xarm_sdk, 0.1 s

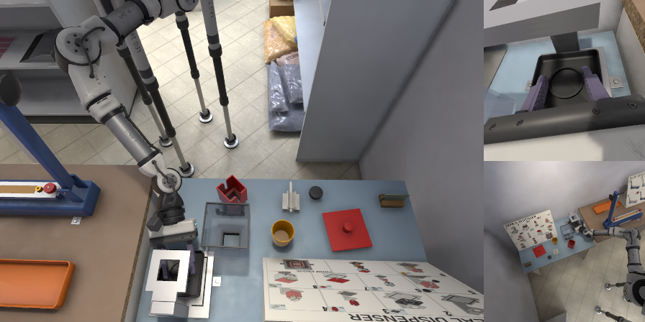R 829 -430 789, 77 -42 -47, -49 -87 -3, 56. Base. Camera 1046 -357 1525, -43 28 -86, 61 79 -5
arm.set_servo_cartesian([828.5, -430.3, 788.6, -176.8, -61.9, -32.2])
arm.set_gripper_position(433)
base.move(0.0, 0.0, 0.0)

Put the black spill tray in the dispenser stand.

arm.set_servo_cartesian([838.2, -437.5, 778.6, -176.8, -61.9, -32.3])
arm.set_gripper_position(358)
